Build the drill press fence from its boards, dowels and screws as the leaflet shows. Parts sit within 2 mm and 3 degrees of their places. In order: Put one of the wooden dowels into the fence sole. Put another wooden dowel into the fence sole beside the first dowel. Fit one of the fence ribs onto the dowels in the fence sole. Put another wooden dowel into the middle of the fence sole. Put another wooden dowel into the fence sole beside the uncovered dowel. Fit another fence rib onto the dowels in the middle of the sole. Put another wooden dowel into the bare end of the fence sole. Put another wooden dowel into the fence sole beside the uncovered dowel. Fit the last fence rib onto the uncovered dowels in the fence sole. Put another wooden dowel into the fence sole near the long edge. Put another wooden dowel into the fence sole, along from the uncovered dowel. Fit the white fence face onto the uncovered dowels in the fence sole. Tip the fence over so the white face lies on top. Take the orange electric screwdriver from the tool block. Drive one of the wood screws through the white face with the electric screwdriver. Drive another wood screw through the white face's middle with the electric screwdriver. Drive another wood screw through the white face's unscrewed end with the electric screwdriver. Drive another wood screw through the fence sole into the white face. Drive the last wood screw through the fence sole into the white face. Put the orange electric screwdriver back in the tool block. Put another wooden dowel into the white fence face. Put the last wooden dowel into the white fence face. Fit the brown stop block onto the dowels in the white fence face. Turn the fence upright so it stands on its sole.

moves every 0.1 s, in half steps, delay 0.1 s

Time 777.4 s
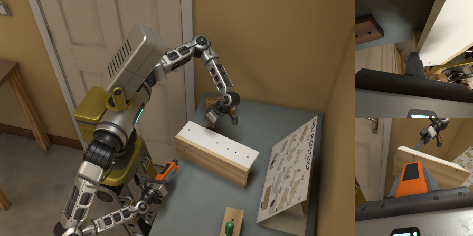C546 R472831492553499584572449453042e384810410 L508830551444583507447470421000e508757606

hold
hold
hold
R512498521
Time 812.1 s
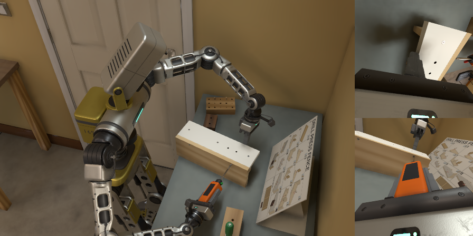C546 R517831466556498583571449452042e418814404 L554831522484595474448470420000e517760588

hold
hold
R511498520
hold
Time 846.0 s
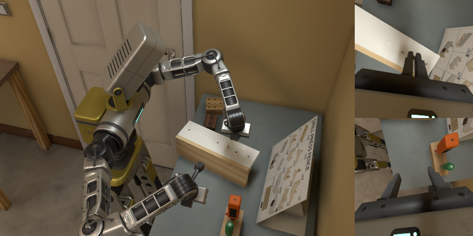C546 R496784428512591540596500471064e425756382 L543810513510593536596500472006e520746562

L500534500
L499512502500502500500
hold
hold
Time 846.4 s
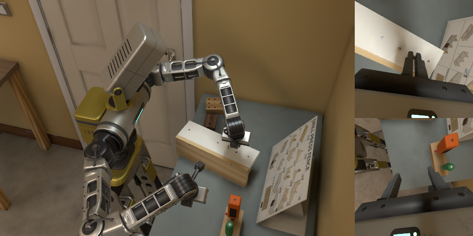C546 R496784428512591540596500471064e425756382 L543817511512593535595500468006e521750560

L502500501
hold
L500510500
L500524500
L500530500
L500522500
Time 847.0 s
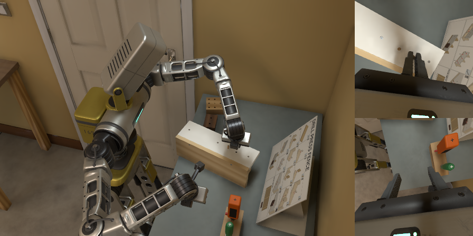C546 R496784428512591540596500471064e425756382 L543820511512593536595500468006e521751560

L500514500
L500512500
L500512500
L500512500
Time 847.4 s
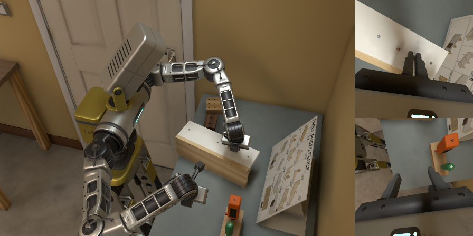C546 R496784428512591540596500471064e425756382 L543823511512593536595500468006e521753559

L500510500
hold
L500508500
hold
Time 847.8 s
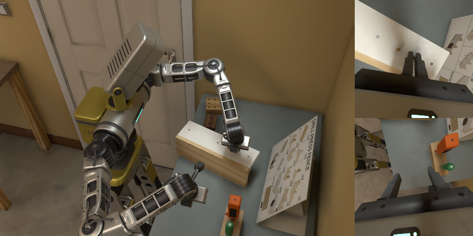C546 R496784428512591540596500471064e425756382 L543825512512593536595500468006e521753559

hold
L501514498
L501520498
L501524498
L501528498499500502500
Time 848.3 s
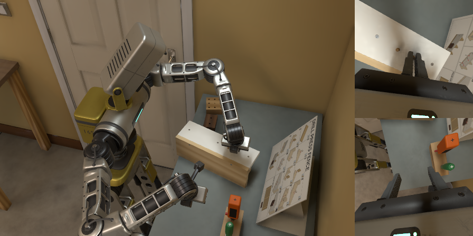C546 R496784428512591540596500471064e425756382 L543826512512592536595500468006e521754559

L500526500
hold
L500522500
hold
L501520498
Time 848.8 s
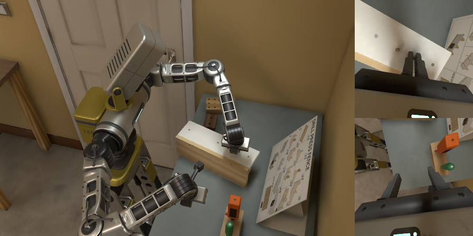C546 R496784428512591540596500471064e425756382 L543826512512592536595500469006e521755558

L500506500
L500498500497500500516
L500496500
hold
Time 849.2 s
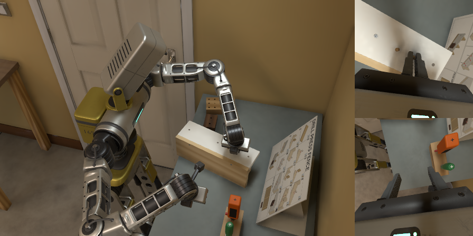C546 R496784428512591540596500471064e425756382 L543827511512593536595500468015e521755559

L500498500500500500500
L501494498
L501472498
L500446500
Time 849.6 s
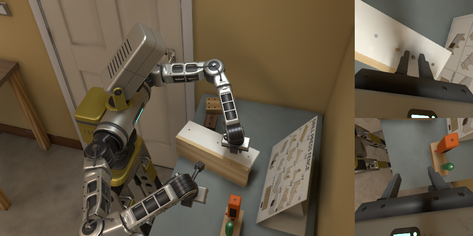C546 R496784428512591540596500471064e425756382 L543826511512593536595500468022e521754559

L499436502
L498444506
L487454530499498502500
L476464559499496502500
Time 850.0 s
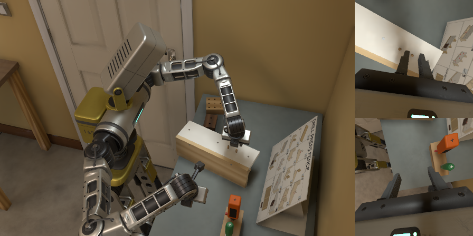C546 R496784428512591541596500471064e425756382 L543814512512593535595500468022e521748561

L466492581
L461518590500496500520e486496590
L461534595
L461536595499496502531
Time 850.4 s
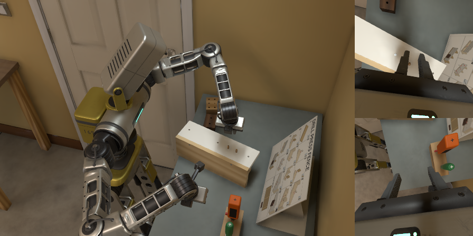C546 R496784428512591541596500471064e425756382 L536813530511593535596500471042e517746582

L459540593
L460542592500496500520
L461544590
L461546590499498502500
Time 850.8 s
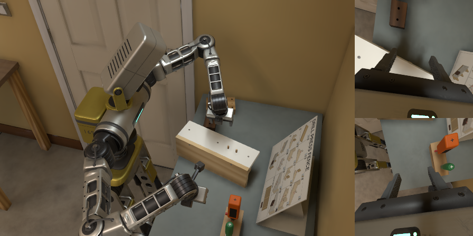C546 R496784428512591541596500471064e425756382 L528820547510593534596500473082e512750597

L464548590499498502500
L468554588499496502500
L474564579
L480572567500498500500
